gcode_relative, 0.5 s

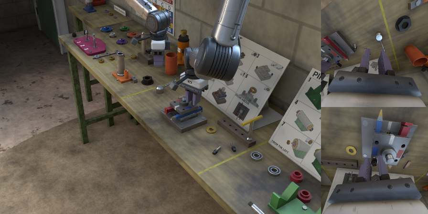R 29 -31 103, 0 0 -100, -25 97 0, 20. L 39 214 164, 0 0 -100, 61 79 0, 24. Base. Camera -717 -904 818, 47 69 -55, 82 -57 -1

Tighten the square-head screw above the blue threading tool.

T1 G91 G1 X-0.3 Y-0.1 Z0.2 A-0.1 B-0.2 C59.8 S19.7
